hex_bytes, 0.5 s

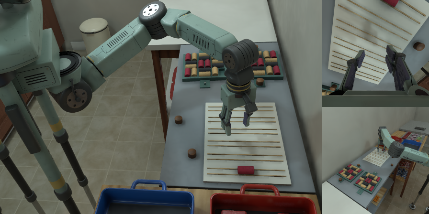R 151 714 698, 1 100 1, -95 1 -30, 54. Base. Camera 795, -7 66 74, 99 11 0

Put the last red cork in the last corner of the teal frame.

D2192382C7F2800C448D1800800800
